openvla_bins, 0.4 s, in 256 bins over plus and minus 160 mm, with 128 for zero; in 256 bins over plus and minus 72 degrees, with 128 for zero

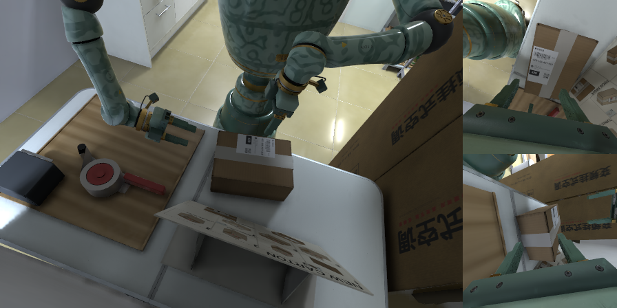R -137 -57 763, 89 31 34, 45 -49 -75, 70. L 105 -99 675, -27 52 81, -7 83 -56, 80. Base. Camera 723, 12 -56 -82

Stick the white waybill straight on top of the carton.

done
